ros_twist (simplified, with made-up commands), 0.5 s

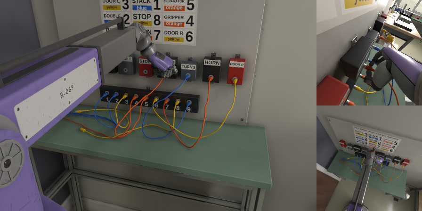R 864 174 1013, 31 18 -93, 28 -95 -9, 0, tips 16 35 105, 19 60 103, 7 32 69, -7 29 64, -17 31 56. Base. Camera -27 -363 1367, 76 49 -42, 54 -84 -1

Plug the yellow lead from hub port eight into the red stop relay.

twist: {linear: {x: -0.008, y: 0.000, z: 0.009}, angular: {x: 0.00, y: 0.00, z: 0.01}}
gripper: {position: 0.006}
thumb: {thumb_x: 0.003, thumb_y: -0.006, thumb_z: -0.001}
index: {index_x: -0.001, index_y: 0.009, index_z: 0.004}
middle: {middle_x: -0.001, middle_y: 0.004, middle_z: 0.023}
ring: {ring_x: -0.003, ring_y: 0.005, ring_z: 0.027}
little: {little_x: -0.001, little_y: 0.002, little_z: 0.022}
cmd_vel: {linear: {x: 0.000, y: 0.000}, angular: {z: 0.000}}
